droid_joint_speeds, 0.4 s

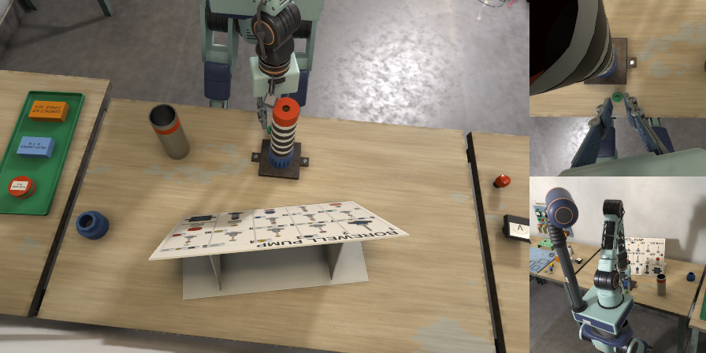R joints -7 30 8 143 -44 6 42, 327 72 56, 6 1 -100, 26 -96 1, 26. Torso joints 366. Base. Camera 799 93 784, -40 -3 -92, -10 99 1

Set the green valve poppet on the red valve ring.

[-0.26, 0.16, -0.27, -0.03, -0.08, -0.21, 0.02, 0.81, 0.000, 0.000, 0.000, 0.000]
